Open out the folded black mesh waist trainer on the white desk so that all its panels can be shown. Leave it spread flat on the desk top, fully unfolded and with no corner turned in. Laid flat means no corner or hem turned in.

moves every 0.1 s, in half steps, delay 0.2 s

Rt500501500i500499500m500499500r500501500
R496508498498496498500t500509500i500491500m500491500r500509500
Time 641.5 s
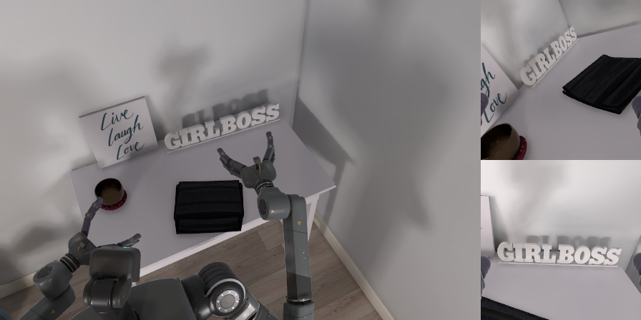C551 R495774487469507595594487532151t522413676i522587676m478587676r478413676e531831340 L387807434557507582574539445151t522588676i522412676m478412676r478588676e300804285

R488522499494490492500t500512500i500488500m500488500r500512500
R480534499491484488500t500511500i500489500m500489500r500511500
R476542499489480487500t500508499i500490499m500490499r500510499
R472550497487478485500t500505500i500489500m500489500r500511500
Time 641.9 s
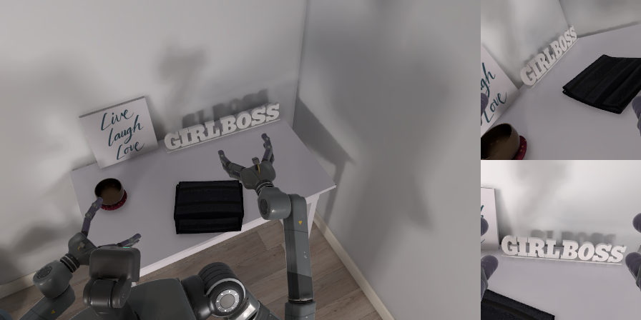C551 R493777487465511593592485537135t522423676i522577676m478577676r478423676e533830339 L386807434557507582574539445151t522588676i522412676m478412676r478588676e300804285

R470554497485476483500t500505500i500489500m500489500r500511500
R468556498483474481500t500506500i500488500m500488500r500512500
R466558498483472481500t500508500i500489500m500489500r500511500
R466558498483472481500t500508500i500489500m500489500r500511500
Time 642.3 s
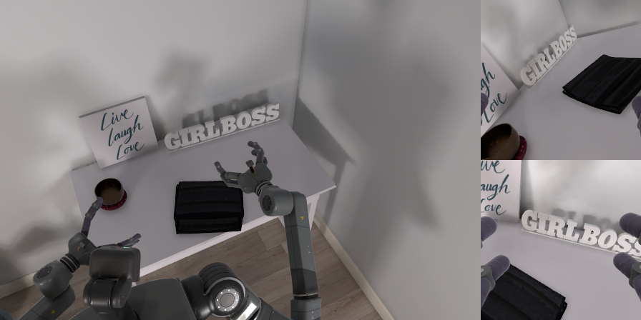C551 R486789486452525584582479553115t522430676i522564676m478564676r478436676e538825340 L387807434557507582574539445151t522588676i522412676m478412676r478588676e300804285

R466556500483472481500t500508500i500488500m500488500r500512500
R466556500485474481500t500509500i500489500m500489500r500511500
R466558498485474481500t500509500i500495500m500495500r500505500
R466558498483474481500t500509500i500496500m500496500r500504500
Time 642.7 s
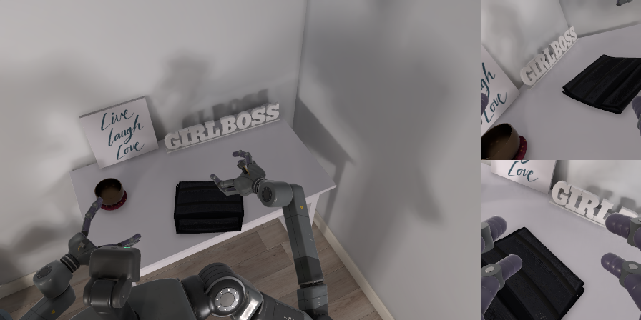C551 R478802485441542568565476572091t522441676i522550676m478550676r478450676e545819347 L387807434557507582574539445151t522588676i522412676m478412676r478588676e300804285

R464556498483472481500t500509500
R464558500483472481500t500502500i500492499m500492499r500508499
R466558500483474481500t500512498i500478496m500478496r500522496
R464556500485474481500t500504500i500496500m500496500r500504500
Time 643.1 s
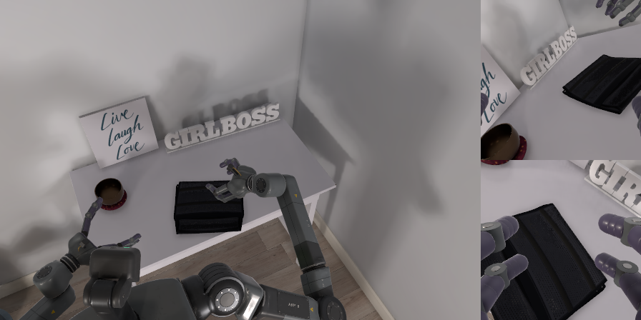C551 R470816484436558550545477586074t522452676i522545676m478545676r478455676e551813358 L387807434557507582574539445151t522588676i522412676m478412676r478588676e300804285

R464556500485474481500t500502500i500507501m500507501r500493501
R462556498483474481500i500513502m500513502r500487502
R462558498485474481500
R464556500485474483500
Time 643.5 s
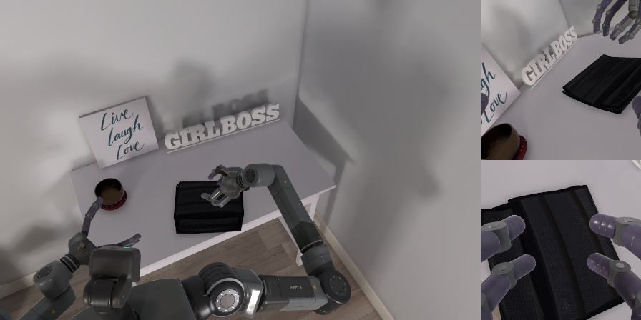C551 R462829484437572529524483595065t522456676i522540676m478540676r478460676e555803372 L387807434557507582574539445151t522588676i522412676m478412676r478588676e300804285

R466552500485474483500
R472542499489480487500
R482530499494488490500e494438550
R488520499496492494500e492460536
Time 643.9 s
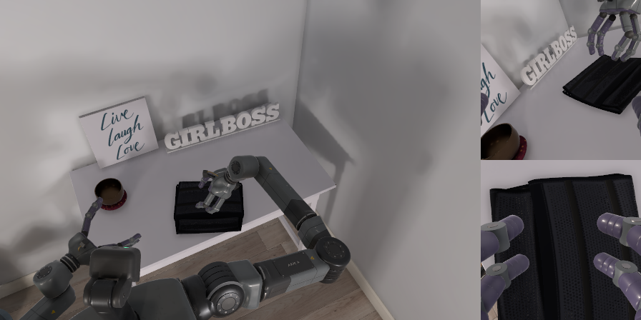C551 R455841483445583508503492600070t522456676i522545676m478545676r478455676e555789391 L387807434557507582574539445151t522588676i522412676m478412676r478588676e300804285

R490516500496492494500e489484527
R490516500496492496500e485510521
R490512500496494496500e487524513
R494508500
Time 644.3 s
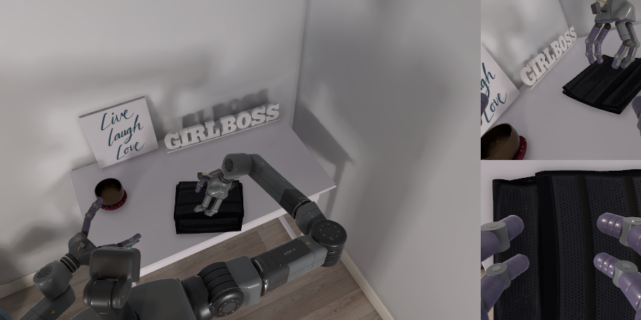C551 R452846482449586501496496600070t522456676i522545676m478545676r478455676e554780400 L387807434557507582574539445151t522588676i522412676m478412676r478588676e300804285

hold
hold
hold
R498516502
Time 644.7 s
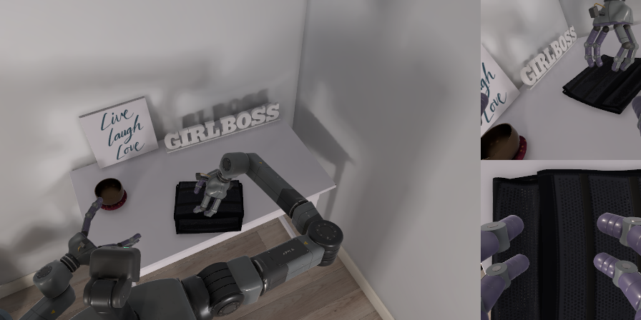C551 R451848482450587499494498600070t522456676i522545676m478545676r478455676e552783402 L387807434557507582574539445151t522588676i522412676m478412676r478588676e300804285

R498532504
R500542504
R500544506
R498538504
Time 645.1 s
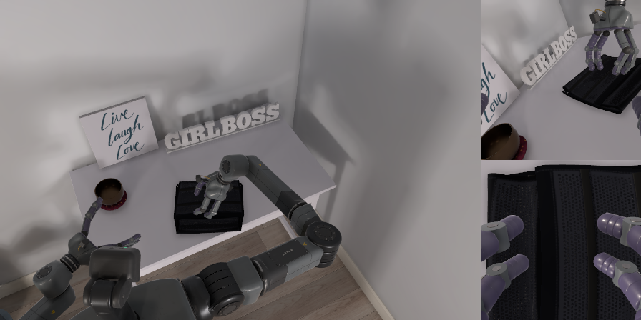C551 R451852483450587499494498600070t522456676i522545676m478545676r478455676e551786402 L386807434557507582574539445151t522588676i522412676m478412676r478588676e300805285

R500526502
R500514500
R500508500
R500502500
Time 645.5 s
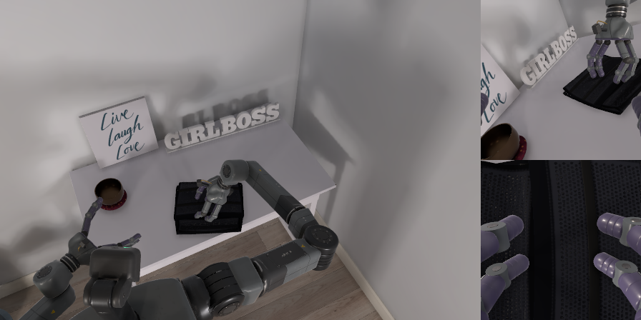C551 R451860484450587499494498600070t522456676i522545676m478545676r478455676e549790402 L387807434557507582574539445151t522588676i522412676m478412676r478588676e300804285

hold
hold
R500502500
R500504500
R500504500
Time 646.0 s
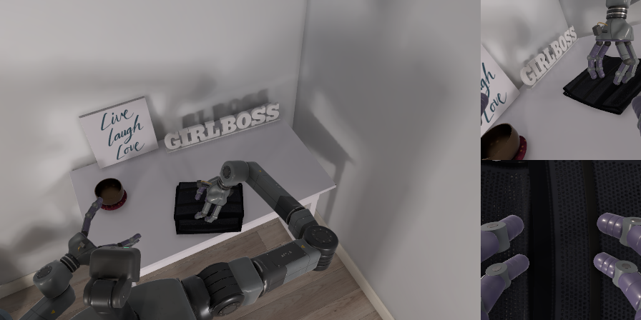C551 R451860484450587499494498600070t522456676i522545676m478545676r478455676e549791401 L387807434557507582574539445151t522588676i522412676m478412676r478588676e300805285

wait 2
R500502502t500503500i500497500m500497500r500503500
Rt500506500i500491499m500491499r500509499
R500502504t500503500i500497500m500497500r500503500
R500502504t500505500i500495500m500495500r500505500
